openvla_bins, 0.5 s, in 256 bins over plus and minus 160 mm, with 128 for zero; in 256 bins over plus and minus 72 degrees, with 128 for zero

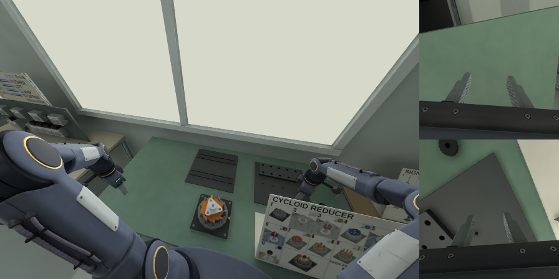R 461 279 715, -1 76 65, -64 50 -59, 48. L -406 220 633, 0 76 65, -87 -32 37, 60. Base. Camera 761, 0 -76 -65

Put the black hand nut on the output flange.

209 148 121 129 133 132 112 128 128 128 128 128 128 138 128 128 128
